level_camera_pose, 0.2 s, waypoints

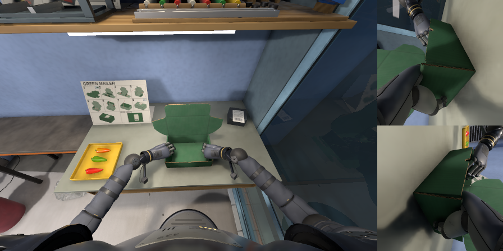R 120 672 369, 1 74 68, -100 7 -5, 3, tips 15 36 124, 19 54 125, 5 54 125, -13 53 121, -27 61 109. L -123 668 365, 12 74 66, -97 24 -9, 20, tips 14 -34 123, 21 -68 125, 4 -70 125, -13 -69 122, -27 -71 109. Base. Head 0 50. Camera 704, 0 77 64, 100 0 0
R530668342501574568400507495003t500500500i500500500m500500500r500500500l500500500 L469667341512574566403524491020t500500500i500500500m500500500r500500500l500500500 B500500500 E500500

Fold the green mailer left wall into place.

R530668343500573569400506494000t502535482i501481491m500495498r501492496 L469671341512572568403523493018t500499500i500501501m500503500
